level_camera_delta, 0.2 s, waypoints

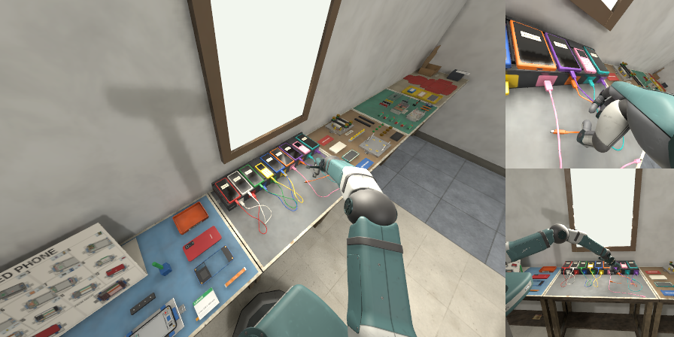R 349 749 598, -6 100 2, 31 0 95, 9, tips 17 30 106, 18 64 108, 6 43 74. Base. Head 52 50. Camera 825, 0 77 64, 100 0 0

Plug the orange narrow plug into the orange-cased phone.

R500506493497486490501t500500500i500500500m500500500 B500500500
